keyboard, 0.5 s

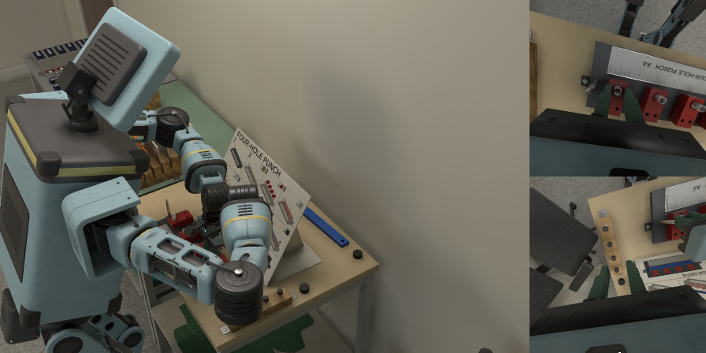R -87 1097 1101, 0 100 0, -52 0 85, 30. L -207 1210 1231, -18 98 -11, -52 -1 85, 23. Base. Camera 1280, -2 60 80, 100 4 0

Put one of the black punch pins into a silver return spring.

R> f50 s23 x3 L> a13 r42 w24
